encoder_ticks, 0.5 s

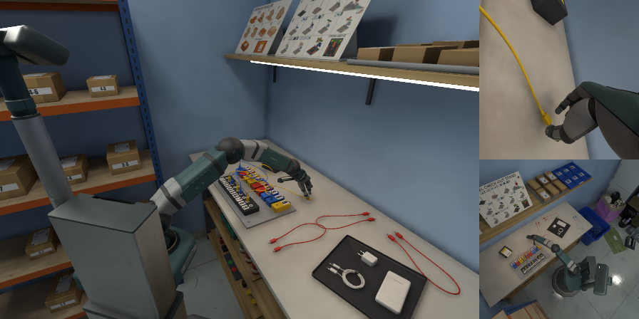R joints 41 55 69 14 -36, 614 -497 35, -10 -38 -92, 97 -23 -1, 16, tips 15 25 125, 15 69 126, 6 43 74. Torso joints 603. Base. Camera -438 -438 742, 86 25 -45, 26 -96 -3
2518,2674,2833,2205,1642,16,15,25,125,15,69,126,6,43,74,603,0,0,2048

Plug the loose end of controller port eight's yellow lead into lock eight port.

2514,2695,2830,2187,1642,16,15,25,125,15,69,126,6,43,74,603,0,0,2048
